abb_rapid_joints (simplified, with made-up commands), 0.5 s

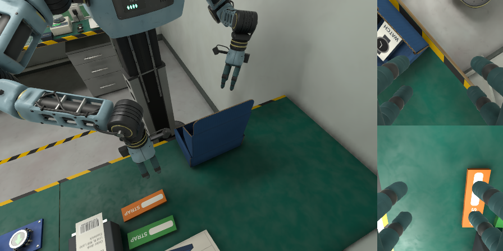R joints 54 54 -79 105 66 -78 60, 424 -222 135, -1 1 -100, 99 -14 -1, 65, tips 19 -41 131, 19 40 131, -19 40 131, -19 -40 131. L joints -22 36 -2 138 43 -94 -24, 309 215 167, 11 -24 -96, -57 78 -26, 61, tips 19 39 131, 19 -39 131, -19 -39 131, -19 39 131. Torso joints 844. Base. Camera 724 -239 659, -53 31 -79, 56 83 -5
T_ROB_R: MoveAbsJ [54.4,53.8,-78.9,105.3,65.9,-78.3,59.9], v10, fine, tool0;
T_ROB_R: g_MoveTo 65.0;
T_ROB_R: Set_thumb [18.6,-40.8,131.2];
T_ROB_R: Set_index [18.6,40.4,130.8];
T_ROB_R: Set_middle [-18.6,40.2,130.7];
T_ROB_R: Set_ring [-18.6,-40.3,130.7];
T_ROB_L: MoveAbsJ [-22.0,36.1,-2.4,137.8,42.5,-94.1,-23.9], v10, fine, tool0;
T_ROB_L: g_MoveTo 61.4;
T_ROB_L: Set_thumb [18.5,38.7,130.9];
T_ROB_L: Set_index [18.6,-38.9,131.2];
T_ROB_L: Set_middle [-18.6,-38.6,130.8];
T_ROB_L: Set_ring [-18.6,38.8,131.0];
Set_torso [843.8];
Set_base [0.0,0.0,0.0];

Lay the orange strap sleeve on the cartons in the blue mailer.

T_ROB_R: MoveAbsJ [54.2,46.8,-77.8,82.5,67.6,-72.7,44.5], v200, fine, tool0;
T_ROB_R: g_MoveTo 65.3;
T_ROB_R: Set_thumb [18.6,-40.3,130.8];
T_ROB_R: Set_index [18.6,40.8,130.7];
T_ROB_R: Set_middle [-18.6,40.6,130.7];
T_ROB_R: Set_ring [-18.6,-40.6,130.7];
T_ROB_L: MoveAbsJ [-22.3,36.2,-2.3,138.0,42.4,-94.1,-23.9], v10, fine, tool0;
T_ROB_L: Set_thumb [18.5,38.8,130.9];
T_ROB_L: Set_index [18.6,-39.3,130.9];
T_ROB_L: Set_middle [-18.6,-38.9,130.8];
T_ROB_L: Set_ring [-18.6,39.0,131.0];
Set_base [-0.1,-0.1,0.0];
